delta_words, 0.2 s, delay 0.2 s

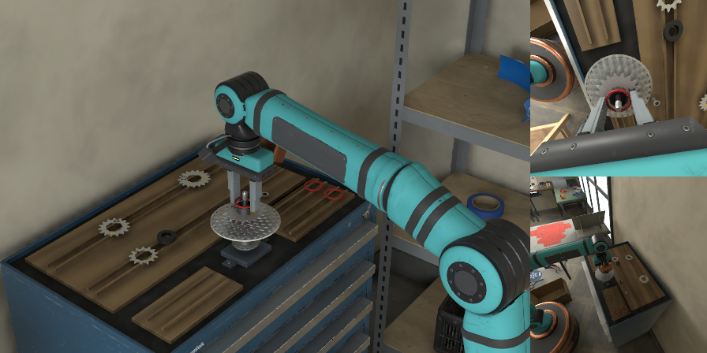R -47 946 1455, 0 100 0, -78 0 63, 40. Camera 1073, 0 52 85, 100 1 0

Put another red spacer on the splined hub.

R right 1 down 10 close 39
